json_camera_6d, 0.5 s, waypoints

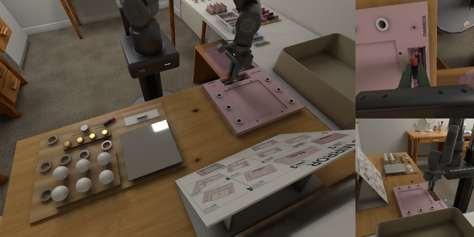R 240 -190 732, 3 59 81, -36 -75 56, 13. Base. Camera 553, -3 -59 -81
{"arm": {"position": [0.240, -0.190, 0.732], "rotation": [-0.931, 0.310, -0.191, -0.363, -0.747, 0.557], "gripper": 0.013}, "base": [0.000, 0.000, 0.000]}

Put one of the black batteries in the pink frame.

{"arm": {"position": [0.234, -0.191, 0.741], "rotation": [-0.928, 0.315, -0.197, -0.371, -0.745, 0.555], "gripper": 0.000}, "base": [0.000, 0.000, 0.000]}
